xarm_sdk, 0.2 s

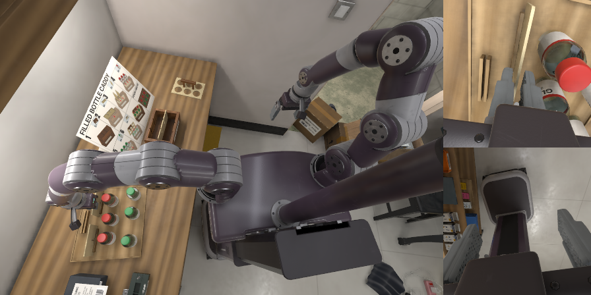R 325 -126 334, 0 0 -100, 0 -100 0, 94. L 94 671 90, 0 0 -100, -7 -100 0, 13. Base. Camera -103 275 1019, 40 -16 -90, -13 -98 12
right.set_servo_cartesian([325.4, -125.7, 333.8, 179.9, 0.1, 0.0])
right.set_gripper_position(850)
left.set_servo_cartesian([93.5, 670.7, 90.2, 179.8, -0.1, -4.3])
left.set_gripper_position(116)
base.move(0.0, 0.0, 0.0)

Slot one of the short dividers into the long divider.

right.set_servo_cartesian([325.3, -126.0, 333.7, 179.9, 0.1, 0.0])
left.set_servo_cartesian([92.8, 670.5, 75.1, 180.1, -0.1, -4.2])
